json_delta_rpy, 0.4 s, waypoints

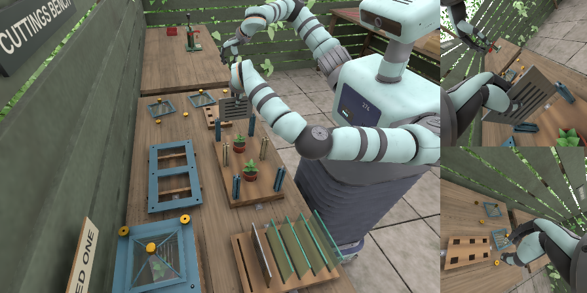R 476 -382 292, 0 0 -100, 71 -70 0, 29, tips 13 19 104, 20 60 105, 6 60 105. L 493 -191 208, 1 -4 -100, 0 100 -4, 0, tips 13 -32 104, 20 -45 106, 5 -45 106. Base. Camera 700 526 690, -14 -71 -69, -98 20 -1

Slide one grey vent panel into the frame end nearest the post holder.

{"right": {"position": {"x": 0.1, "y": 0.2, "z": 0.0}, "thumb": {"thumb_x": 0.2, "thumb_y": 0.1, "thumb_z": 0.1}, "index": {"index_x": 0.5, "index_y": -0.2, "index_z": 0.0}, "middle": {"middle_x": 0.0, "middle_y": -0.4, "middle_z": 0.0}}, "left": {"position": {"x": 0.0, "y": -0.2, "z": -42.1}, "thumb": {"thumb_x": 0.1, "thumb_y": -6.9, "thumb_z": -2.6}, "index": {"index_x": -1.0, "index_y": 3.3, "index_z": -1.1}, "middle": {"middle_x": -0.6, "middle_y": 3.0, "middle_z": -1.7}}}
